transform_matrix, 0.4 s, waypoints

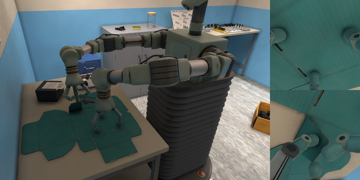R 634 -91 59, 0 34 -94, 0 94 34, 10, tips 0 -2 147, 16 9 108, -16 9 109. L 541 70 17, 0 0 -100, 1 -100 0, 100, tips 0 57 147, 49 -29 146, -51 -31 146. Base. Camera 725 757 602, -38 -78 -50, -91 42 3
right matrix: -1.000 -0.001 -0.002 0.634 -0.002 0.941 0.339 -0.091 0.001 0.339 -0.941 0.059; gripper: 0.010; thumb: 0.000 -0.002 0.147; index: 0.016 0.009 0.108; middle: -0.016 0.009 0.109
left matrix: 1.000 0.013 0.000 0.541 0.013 -1.000 0.003 0.070 0.000 -0.003 -1.000 0.017; gripper: 0.100; thumb: 0.000 0.057 0.147; index: 0.049 -0.029 0.146; middle: -0.051 -0.031 0.146
base: 0.000 0.000 0.000

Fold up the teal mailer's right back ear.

right matrix: -1.000 -0.001 -0.003 0.634 -0.002 0.940 0.341 -0.049 0.002 0.341 -0.940 0.026; gripper: 0.011; thumb: 0.000 0.001 0.147; index: 0.016 0.010 0.109; middle: -0.016 0.010 0.109
left matrix: 1.000 0.013 -0.001 0.539 0.013 -1.000 0.000 0.071 -0.001 0.000 -1.000 0.007; gripper: 0.101; thumb: 0.000 0.058 0.147; index: 0.050 -0.029 0.146; middle: -0.050 -0.029 0.147
